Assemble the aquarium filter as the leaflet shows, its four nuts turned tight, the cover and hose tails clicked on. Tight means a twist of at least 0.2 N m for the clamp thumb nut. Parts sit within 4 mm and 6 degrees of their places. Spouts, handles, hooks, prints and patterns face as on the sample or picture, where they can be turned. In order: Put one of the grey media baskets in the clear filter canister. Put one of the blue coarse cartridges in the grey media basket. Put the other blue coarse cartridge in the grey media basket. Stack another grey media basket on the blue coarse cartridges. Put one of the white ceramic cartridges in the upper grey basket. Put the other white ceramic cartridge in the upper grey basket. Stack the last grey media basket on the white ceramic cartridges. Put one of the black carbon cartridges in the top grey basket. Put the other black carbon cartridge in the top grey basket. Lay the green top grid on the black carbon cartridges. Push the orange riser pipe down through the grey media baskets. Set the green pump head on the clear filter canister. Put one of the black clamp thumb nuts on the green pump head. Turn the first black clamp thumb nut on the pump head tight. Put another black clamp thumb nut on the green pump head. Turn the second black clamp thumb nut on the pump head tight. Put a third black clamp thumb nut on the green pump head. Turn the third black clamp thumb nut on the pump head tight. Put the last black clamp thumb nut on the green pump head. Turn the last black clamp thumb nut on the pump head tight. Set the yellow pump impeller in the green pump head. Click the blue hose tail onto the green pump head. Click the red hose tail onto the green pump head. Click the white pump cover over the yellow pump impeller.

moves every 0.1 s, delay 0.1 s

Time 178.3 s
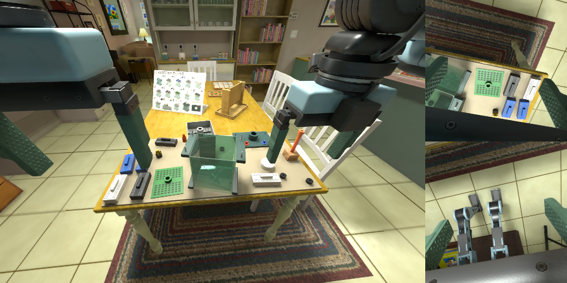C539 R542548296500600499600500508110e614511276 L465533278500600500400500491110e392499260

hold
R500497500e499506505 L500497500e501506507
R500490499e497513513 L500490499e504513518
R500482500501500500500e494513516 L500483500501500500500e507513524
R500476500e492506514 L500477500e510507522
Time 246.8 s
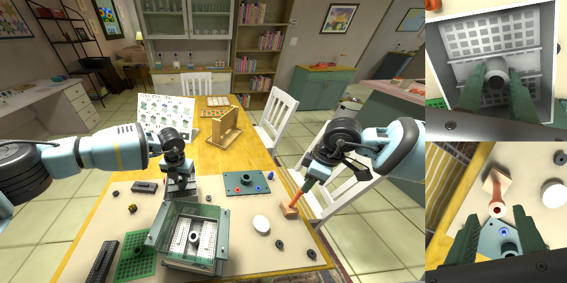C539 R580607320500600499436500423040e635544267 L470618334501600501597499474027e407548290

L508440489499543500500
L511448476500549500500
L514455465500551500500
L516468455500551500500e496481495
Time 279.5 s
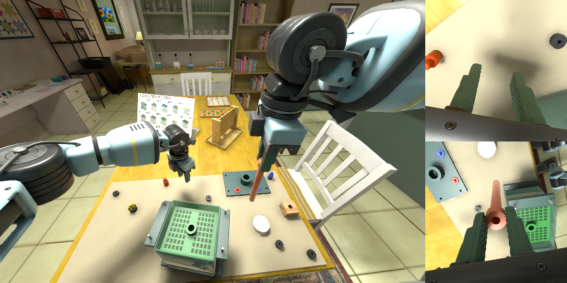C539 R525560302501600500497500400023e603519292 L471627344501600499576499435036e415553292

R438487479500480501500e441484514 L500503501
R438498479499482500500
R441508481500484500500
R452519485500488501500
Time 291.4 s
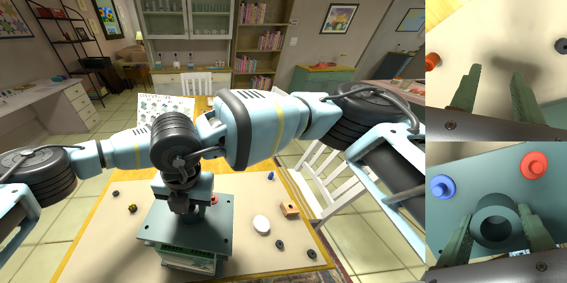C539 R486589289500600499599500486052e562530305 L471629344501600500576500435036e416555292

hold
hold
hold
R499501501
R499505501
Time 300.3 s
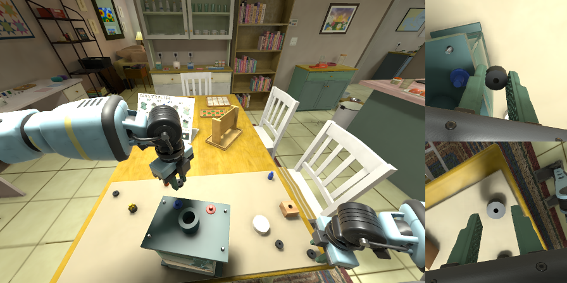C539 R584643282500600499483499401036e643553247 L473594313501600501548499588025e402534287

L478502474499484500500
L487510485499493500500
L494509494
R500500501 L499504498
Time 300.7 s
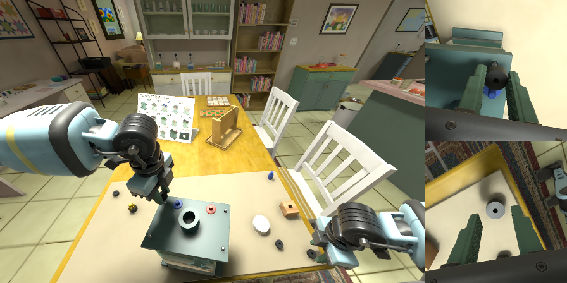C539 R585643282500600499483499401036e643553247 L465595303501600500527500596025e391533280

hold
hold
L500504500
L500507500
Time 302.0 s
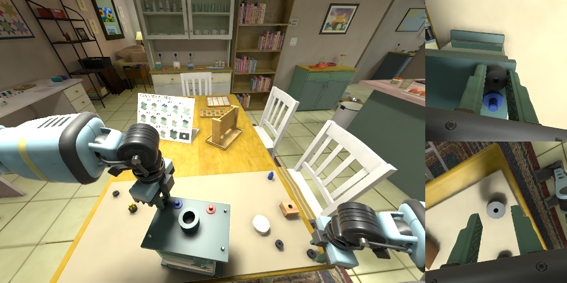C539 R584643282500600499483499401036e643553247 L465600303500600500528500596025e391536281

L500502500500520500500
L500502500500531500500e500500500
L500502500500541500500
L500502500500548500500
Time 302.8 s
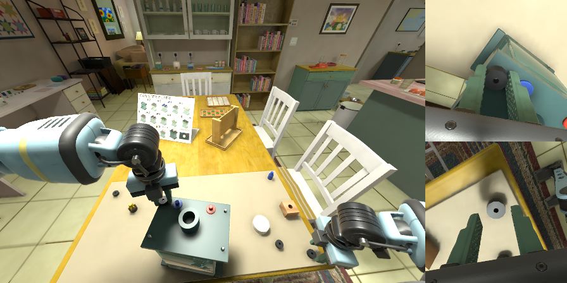C539 R584643282500600499483499401036e643554247 L465600303501600500599499516025e390537281

L500501500500553500500
L500501500500553500500
L500501500500554500500e500501500
L500501500500554500500
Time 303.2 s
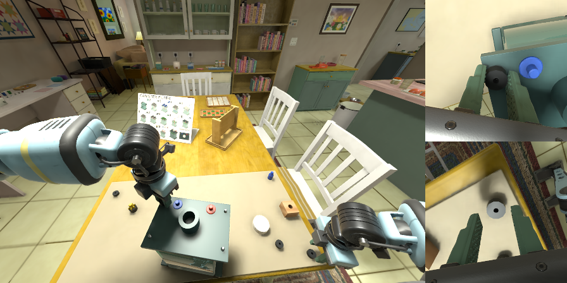C539 R584643282500600499483499401036e643554247 L465600303501600500580499440025e390539281

L500501500500554500500
L500501500500553500500
L499501500500553500500e500500500
L499501500500553500500
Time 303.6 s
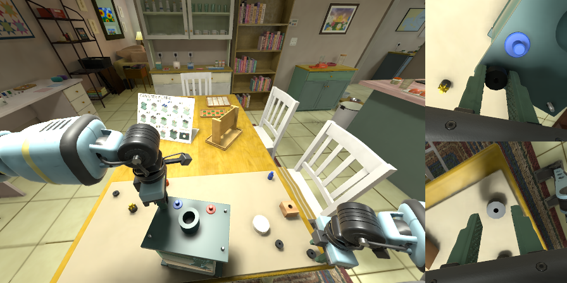C539 R584644282500600499483499401036e643554247 L465601303501600500522499402025e390540281

L499501500501554500500
L499501500500554500500
L500501500500554500500
L500501500500553500500e500500500
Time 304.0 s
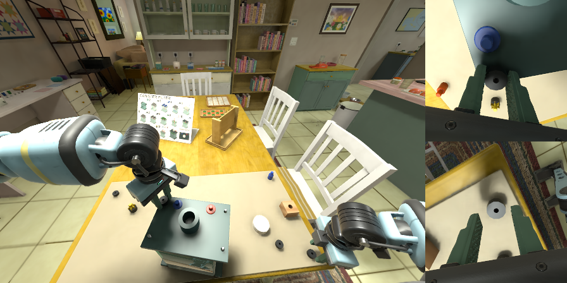C539 R584643282500600499483499401036e643553247 L465600303501600500436500423025e390541281

L500501500500554500500
L500501500500554500500
L500501500500553500500
L500501500500553500500e500500500
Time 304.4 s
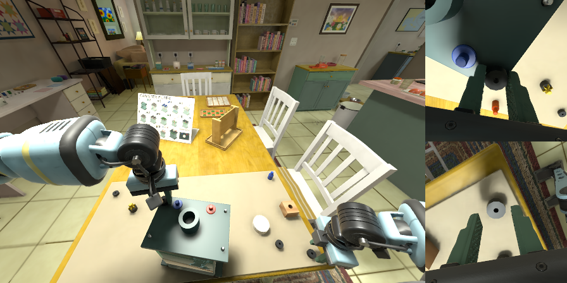C539 R584643282500600499483499401036e643554247 L465600303501600500400501492025e390541281

L500501500500553500500
L500501500500550500500
L500501500500546500500
L500501500500536500500
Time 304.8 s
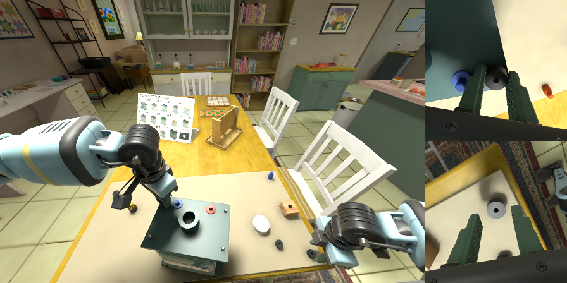C539 R584643282500600499483499401036e643554247 L465601303501600500423501564025e390542281

L500501500500525500500
L500501500500513500500
L500501500500504500500
hold
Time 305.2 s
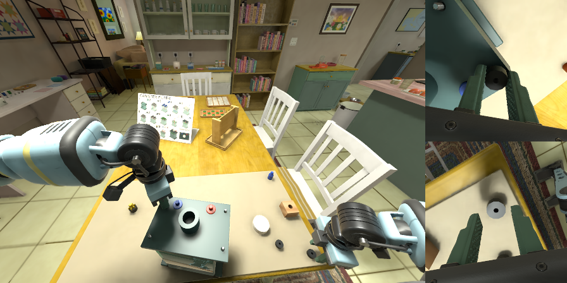C539 R584643282500600499483499401036e643554247 L465601303500600500447501585025e390543281

hold
L500501500500491500510e500497500
L500501500500480500507
L500500500500468500500
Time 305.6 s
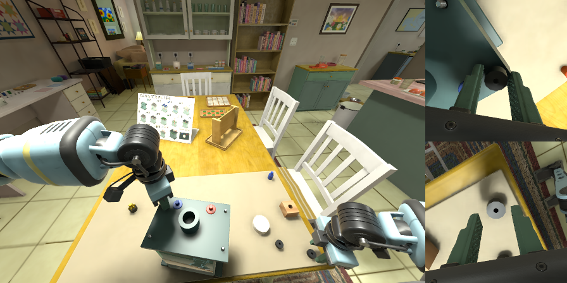C539 R584643282500600499483499401036e643553247 L465601303500600500440501580034e390542281

L500499500500458500500
L500499500500451500500e500497500
L500499501500448500500
L500499500500446500500
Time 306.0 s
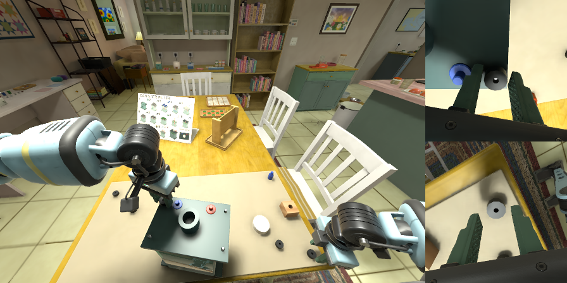C539 R584643282500600499483499401036e643553247 L465600303500600499404501527032e390542281

L500500500500446500500e501497500
L500500500500446500500
L500499500501445500500
L500500500500446500500e500497500
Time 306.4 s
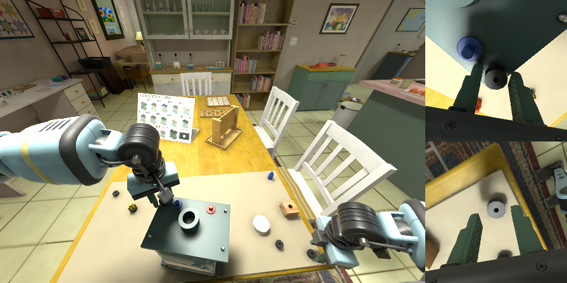C539 R584643282500600499483499401036e643553247 L465600303501600500414500449032e390541281

L500500500500446500500
L500499500500446500500
L500499500500446500500
L500500500500446500500e499495499
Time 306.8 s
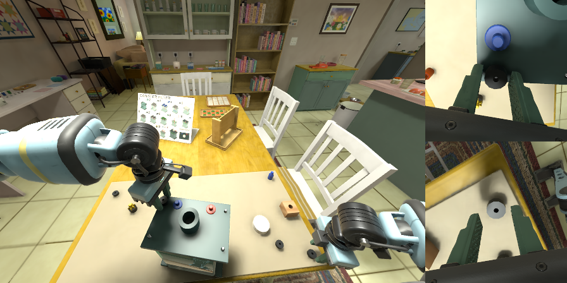C539 R584643282500600499483499401036e643553247 L465600303500600500478500402032e390540281

L500501500500446500500
L500500500500446500500
L500500500500446500500
L500499500500446500500e501496500
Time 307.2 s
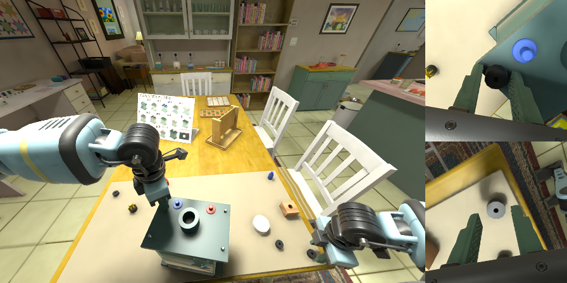C539 R584643282500600499483499401036e643553247 L465600303500600500556499417032e390539281

L500500500500446500500
L500500500500446500500
L500500500500445500500e501497500
L500500500500446500500
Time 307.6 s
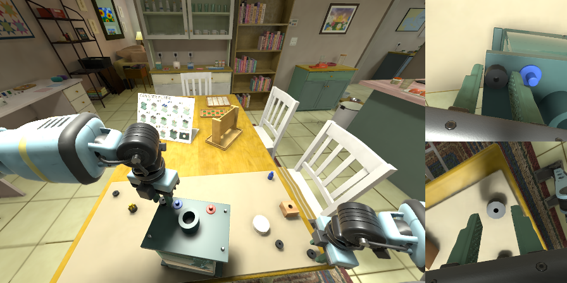C539 R584643282500600499483499401036e643553247 L465600303501600499599499484032e390538280

L500500500500446500500
L500500500500446500500e501496500
L500500500500446500500
L500500500500450500500
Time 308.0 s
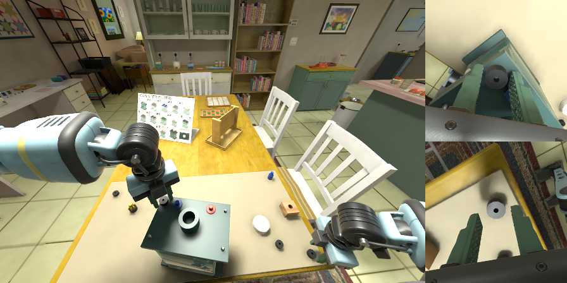C539 R584643282500600499483499401036e643553247 L465600303501600500580500561032e390536280

L500500500500454500500
L500500500500463500500e501495500
L500500500500476500495
L501500500500496500500
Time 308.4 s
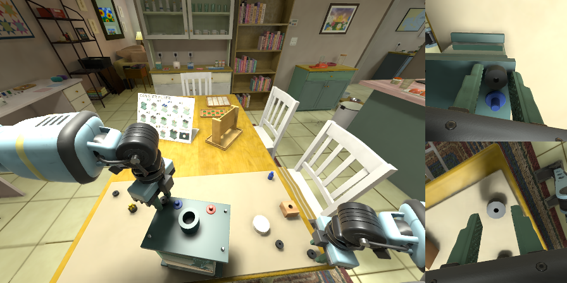C539 R584643282500600499483499402036e643553247 L465600303501600500530500595032e391535280

L500500500500515500495
L500500500500531500500
L500500500500541500495
L500500500500548500500
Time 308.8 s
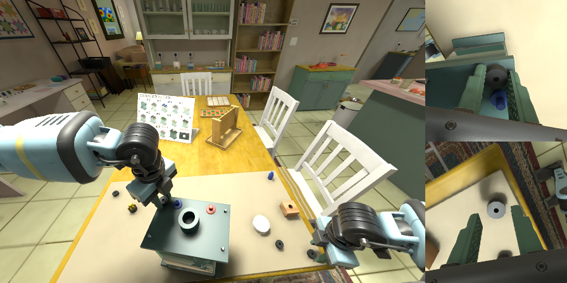C539 R584643282500600499483499401036e643553247 L465600303501600500548500587025e391535280

L500500500500552500495e500501500
L500500500500554500500
L500500500500555500500
L500500500500555500500
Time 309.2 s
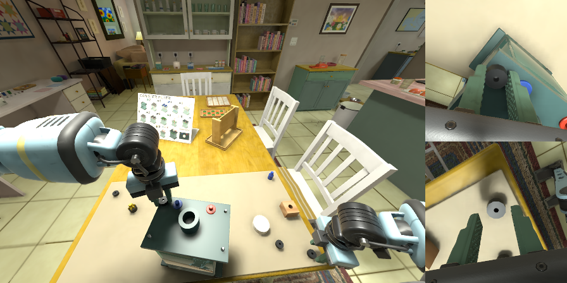C539 R584643282500600499483499401036e643553247 L465600303501600500598499520025e390537280

L500500500500555500500e500501500
L500500500500554500500
L500500500500554500500
L500500500501554500500
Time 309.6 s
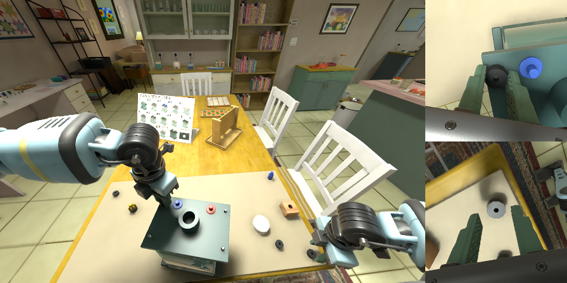C539 R584643282500600499483499401036e643553247 L465600303501600499582499442025e390538281

L500500500501554500500e500500500
L500500500500555500500
L500500500500554500500
L500500500500554500500
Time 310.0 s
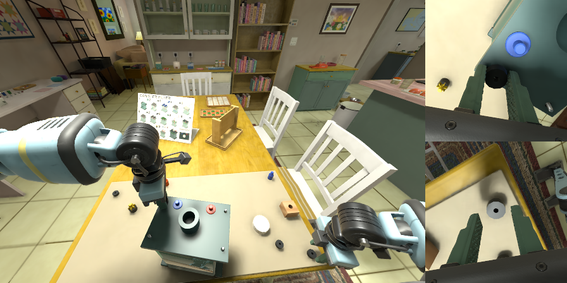C539 R584643282500600499483499401036e643553247 L465600303501600500514500401025e390539280

L500500500500555500500e500501500
L500500500500555500500
L500500500500554500500
L500500500500554500500
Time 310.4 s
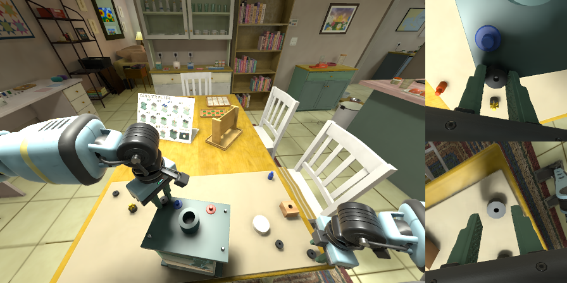C539 R584643282500600499483499401036e643553247 L465600303501600499438500422025e390540281

L500500500500554500500e500500500
L500500500500554500500
L500500500500554500500
L500500500500554500500
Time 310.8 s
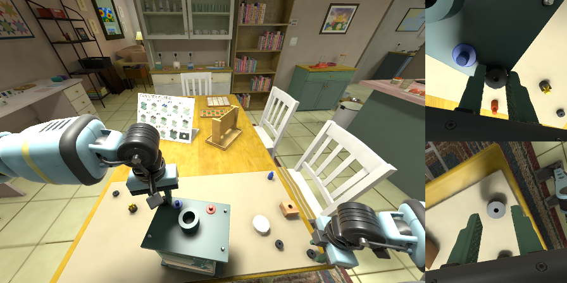C539 R584643282500600499483499401036e643554247 L465600303500600499400500491025e390541281

L500500500500554500500e499500500
L500500500500551500500
L499500500500547500500
L499500500500537500500
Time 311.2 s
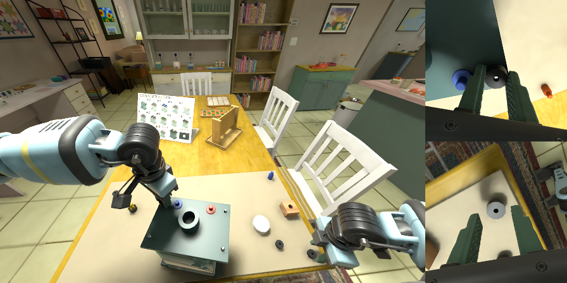C539 R584643282500600499483499401036e643553247 L465600303500600500423501564025e390542281

L499500500500526500500
L499500500500513500500
L499500500500504500500
hold
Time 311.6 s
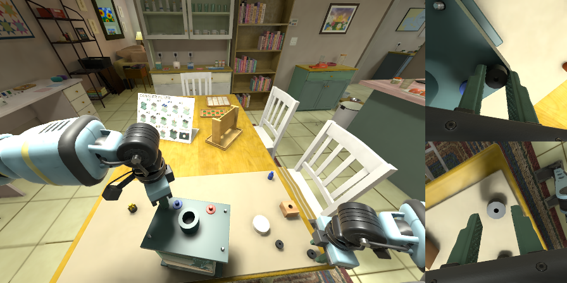C539 R584643282500600499483499402036e643553247 L465600303500600500447500585025e390543281

hold
L499500500500490500510e499496499
L499500500500480500507
L500500500500468500500
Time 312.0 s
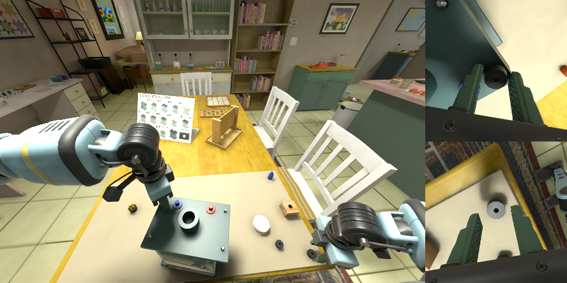C539 R584643282500600499483499401036e643554247 L465600303500600500440500580035e390542281

L501501500500458500500
L501500500500451500500
L500500500500449500500e498496499
L500500500500447500500
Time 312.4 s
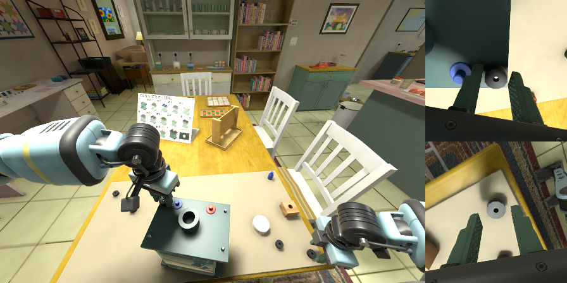C539 R584643282500600499483499401036e643553247 L465600303500600500404500527032e390542281

L500499500500446500500
L500500500500446500500e498497499
L500500500501445500500
L500500500501446500500
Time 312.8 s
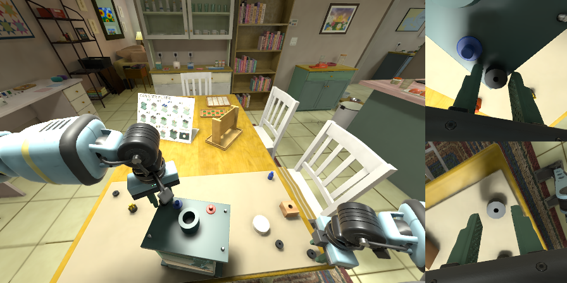C539 R584643282500600499483499401036e643553247 L465600303500600500414500449032e390541281

L500500500500447500500
L500500500500446500500e500497500
L500499500500446500500
L500499500500446500500
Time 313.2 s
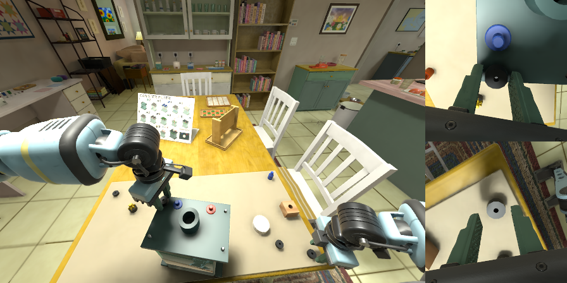C539 R584643282500600499483499401036e643553247 L465600303500600500478500402032e390540281

L500500500500446499500e499497499
L500501500500446500500
L500500500500446500500
L500499500500446500500e499496499
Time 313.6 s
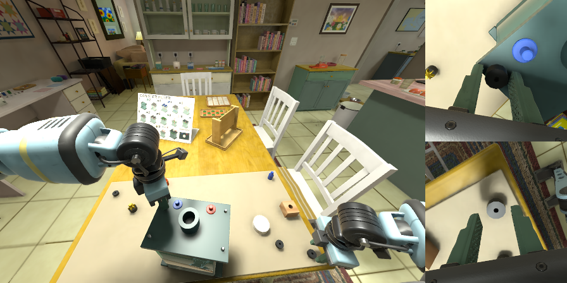C539 R584643282500600499483499401036e643553247 L465600303500600499556499417032e390539281

L500500500500446500500
L500500500500445500500
L500501500500446500500e501497500
L500500500500447500500
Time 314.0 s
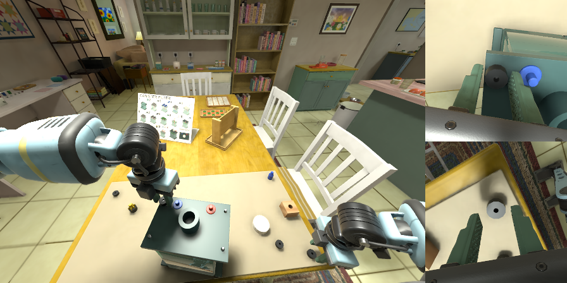C539 R584643282500600499483499401036e643553247 L465600303501600499599499484032e390538280

L500499500500446500500
L500500500500446500500e501496500
L500500500500446500500
L500500500500450500500
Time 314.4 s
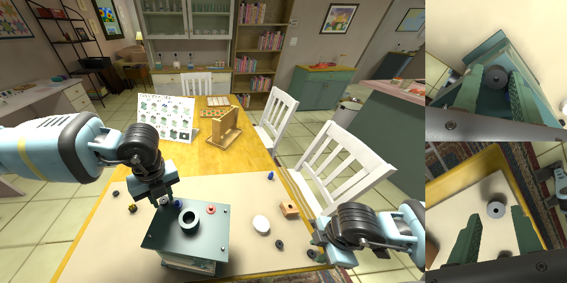C539 R584643282500600499483499401036e643553247 L465600303501600500580500560032e390536280

L500500500500454500500
L500500500500464500500
L500500500500476500495e502495500
L500500500500496500500
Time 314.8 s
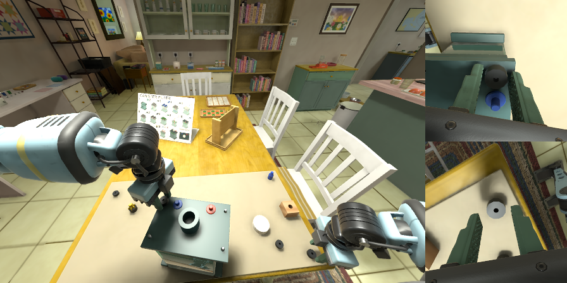C539 R584643282500600499483499401036e643554247 L465600303501600500531500595029e390536280

L501499500500515500495
L500501499500531500500
L500500500500542500495
L500500500500548500500
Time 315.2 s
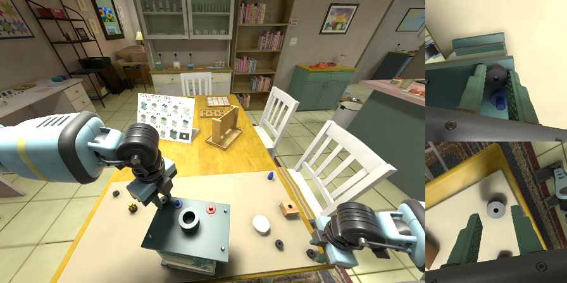C539 R584644282500600499483499401036e643554248 L465600303501600500556500583025e391536280

L500500500500552500495
L500500500500554501500e501501501
L500500500500555500500
L500500500500554500500
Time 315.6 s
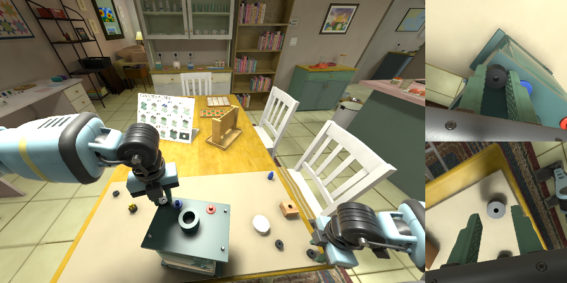C539 R584644282500600499483499401036e643554247 L465600303501600500598500519025e390537281

L500500500500554500500
L500500500500554500500e500500500
L500501500500554500500
L500500500500554500500
